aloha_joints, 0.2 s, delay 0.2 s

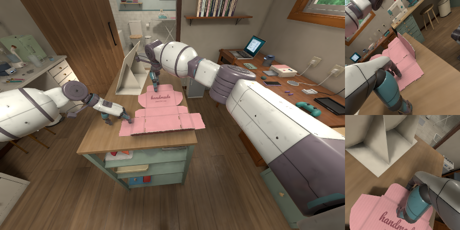R joints 110 8 -78 50 69 -83 40, 920 34 72, -41 -1 -91, 91 1 -41, 19, tips 22 31 151, 24 85 147, 9 55 79. L joints 93 62 -73 105 102 -59 -58, 674 244 24, 14 2 -99, -2 100 2, 58, tips 21 -4 153, 22 -111 154, 9 -55 93. Torso joints 429. Base. Head -6 46. Camera 216 -9 524, 69 -7 -72, -11 -99 0
[1.629, 1.085, -1.282, 1.827, 1.788, -1.038, -1.013, 0.49, 0.021, -0.004, 0.153, 0.022, -0.111, 0.154, 0.009, -0.055, 0.093, 1.915, 0.143, -1.370, 0.868, 1.197, -1.449, 0.701, 0.16, 0.022, 0.031, 0.151, 0.024, 0.085, 0.147, 0.009, 0.055, 0.079, 0.429, 0.000, 0.000, 0.000, -0.105, 0.803]

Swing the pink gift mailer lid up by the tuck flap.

[1.637, 1.068, -1.306, 1.826, 1.734, -1.053, -0.978, 0.52, 0.021, -0.004, 0.153, 0.023, -0.118, 0.154, 0.009, -0.054, 0.092, 1.950, 0.188, -1.336, 0.983, 1.213, -1.535, 0.753, 0.16, 0.023, 0.031, 0.151, 0.024, 0.084, 0.146, 0.009, 0.055, 0.079, 0.428, 0.000, 0.000, 0.000, -0.107, 0.803]
